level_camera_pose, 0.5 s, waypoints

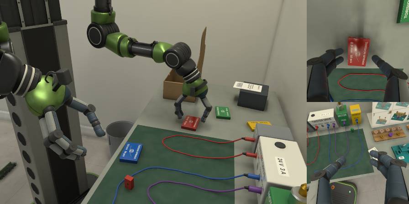R -123 292 403, 66 71 -26, -36 -1 -93, 56, tips 0 -37 145, 12 36 147, -12 36 147. L 153 467 807, 0 100 0, 93 0 -36, 68, tips 0 43 146, 12 -42 146, -12 -42 146. Base. Camera 504, 1 45 89, 100 -2 0
R469573351566571474464499407056t500500500i500500500m500500500 L538617452500600500593500464068t500500500i500500500m500500500 B500500500

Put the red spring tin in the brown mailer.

R469573351566571474464499407057i500501500m500501500 L538622452500600500593500464068
